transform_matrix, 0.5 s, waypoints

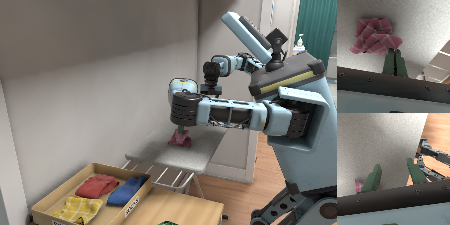R 391 -251 1011, 0 0 -100, -97 -26 0, 55. L 478 28 976, 11 -10 -99, 1 99 -10, 2. Base. Camera 179 1155 1466, 29 -90 -33, -95 -30 -1
right matrix: 0.259 -0.966 0.002 0.391 -0.966 -0.259 0.003 -0.251 -0.003 -0.003 -1.000 1.011; gripper: 0.055
left matrix: -0.994 0.010 0.105 0.478 -0.001 0.994 -0.105 0.028 -0.106 -0.104 -0.989 0.976; gripper: 0.002
base: 0.000 0.000 0.000

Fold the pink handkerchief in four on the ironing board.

right matrix: 0.259 -0.966 0.002 0.391 -0.966 -0.259 0.003 -0.251 -0.002 -0.003 -1.000 1.011
left matrix: -0.997 0.004 0.072 0.457 -0.002 0.997 -0.074 0.049 -0.073 -0.074 -0.995 0.952; gripper: 0.000
